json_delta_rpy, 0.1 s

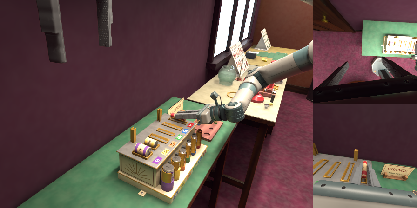R 636 -231 163, 92 -19 -34, -20 -98 0, 19. L 686 375 585, 0 0 -100, 0 -100 0, 128. Base. Camera 431 725 673, 29 -86 -43, -94 -33 4

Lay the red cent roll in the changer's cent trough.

{"right": {"position": {"x": -0.2, "y": 0.2, "z": -1.6}, "rotation": {"roll": 0.1, "pitch": -0.1, "yaw": 0.0}, "grip": 0.00}}
